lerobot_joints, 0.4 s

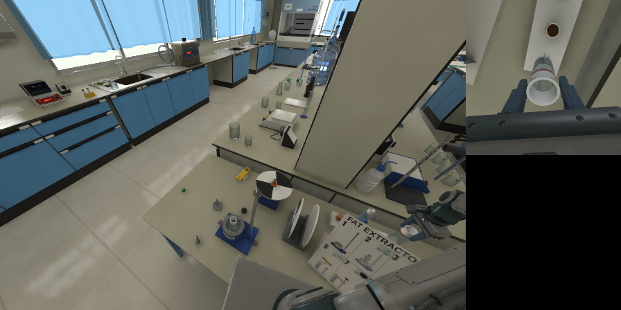R joints 57 54 22 77 -23 53 -129, 504 -431 164, 0 0 -100, 99 16 0, 47. Torso joints 565. Base. Camera 2 178 843, 70 25 -67, 34 -94 0
{"j1.pos": 57.1, "j2.pos": 54.1, "j3.pos": 22.0, "j4.pos": 77.1, "j5.pos": -22.6, "j6.pos": 52.9, "j7.pos": -128.9, "grip.pos": 43, "t1.pos": 565.1, "forward.pos": 0.0, "left.pos": 0.0, "turn_left.pos": 0.0}

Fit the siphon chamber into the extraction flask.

{"j1.pos": 57.3, "j2.pos": 53.3, "j3.pos": 22.3, "j4.pos": 77.1, "j5.pos": -22.3, "j6.pos": 53.6, "j7.pos": -129.1, "grip.pos": 30, "t1.pos": 565.2, "forward.pos": 0.0, "left.pos": 0.0, "turn_left.pos": 0.0}
